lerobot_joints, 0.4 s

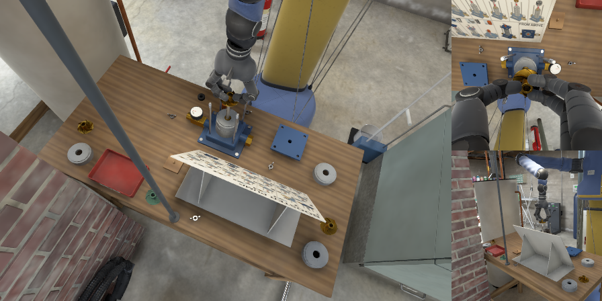R joints 104 42 -120 111 -68 0 -104, 717 -265 245, 3 -3 -100, -18 -98 3, 8, tips 0 -20 158, 15 10 160, -15 12 160. Torso joints 875. Base. Camera 1193 -204 900, -42 -4 -91, -23 97 6
{"j1.pos": 104.2, "j2.pos": 42.3, "j3.pos": -120.1, "j4.pos": 110.7, "j5.pos": -68.3, "j6.pos": 0.0, "j7.pos": -103.7, "grip.pos": 5, "thumb_x.pos": 0.0, "thumb_y.pos": -19.5, "thumb_z.pos": 158.5, "index_x.pos": 15.2, "index_y.pos": 10.5, "index_z.pos": 159.7, "middle_x.pos": -15.2, "middle_y.pos": 12.2, "middle_z.pos": 160.2, "t1.pos": 874.9, "forward.pos": 0.0, "left.pos": 0.0, "turn_left.pos": 0.0}

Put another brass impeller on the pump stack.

{"j1.pos": 102.8, "j2.pos": 42.0, "j3.pos": -120.4, "j4.pos": 110.1, "j5.pos": -67.4, "j6.pos": -1.1, "j7.pos": -104.0, "grip.pos": 0, "thumb_x.pos": 0.0, "thumb_y.pos": -14.3, "thumb_z.pos": 156.2, "index_x.pos": 15.2, "index_y.pos": 6.5, "index_z.pos": 157.5, "middle_x.pos": -15.2, "middle_y.pos": 6.0, "middle_z.pos": 157.1, "t1.pos": 874.8, "forward.pos": 0.1, "left.pos": 0.0, "turn_left.pos": 0.0}
